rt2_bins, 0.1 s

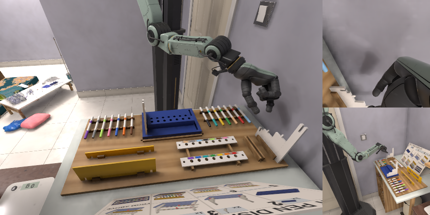R -61 733 155, 24 66 -71, -89 45 11, 11, tips 19 35 149, 21 78 150, 8 52 90, -13 48 79. Base. Camera 453 913 489, -39 -68 -62, -86 51 -1

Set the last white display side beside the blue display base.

0 126 135 124 128 128 128 230 128 128 128 128 128 128 128 128 128 128 128 128 128 128 128
